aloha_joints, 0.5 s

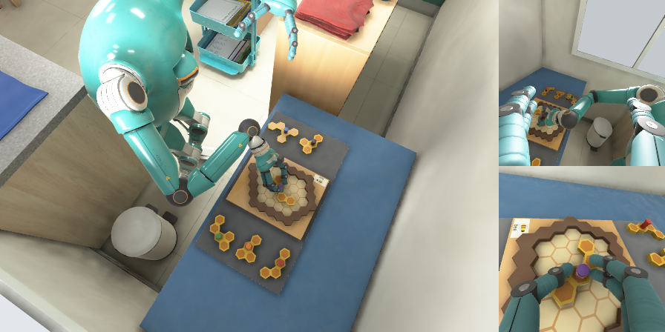R joints 45 45 -33 116 3 -105 153, 541 -312 62, 58 -49 -65, -45 -86 24, 22, tips 0 -21 144, 12 18 146, -12 18 146. L joints 93 47 -32 101 -57 59 -105, 425 -72 460, -16 -94 -29, -98 11 19, 126, tips 0 75 145, 12 -74 147, -12 -74 147. Torso joints 439. Base. Camera 491 -636 1017, -7 36 -93, 98 19 0
[1.621, 0.826, -0.560, 1.757, -0.990, 1.036, -1.835, 1.00, 0.000, 0.075, 0.145, 0.012, -0.074, 0.147, -0.012, -0.074, 0.147, 0.794, 0.786, -0.576, 2.017, 0.048, -1.831, 2.677, 0.18, 0.000, -0.021, 0.144, 0.012, 0.018, 0.146, -0.012, 0.018, 0.146, 0.439, 0.000, 0.000, 0.000]

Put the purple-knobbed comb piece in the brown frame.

[1.623, 0.827, -0.559, 1.758, -0.990, 1.036, -1.834, 1.00, 0.000, 0.075, 0.145, 0.012, -0.074, 0.147, -0.012, -0.074, 0.147, 0.785, 0.419, -0.332, 1.848, -0.342, -1.975, 2.403, 0.22, 0.000, -0.023, 0.146, 0.012, 0.022, 0.146, -0.012, 0.022, 0.147, 0.439, 0.000, 0.000, 0.000]
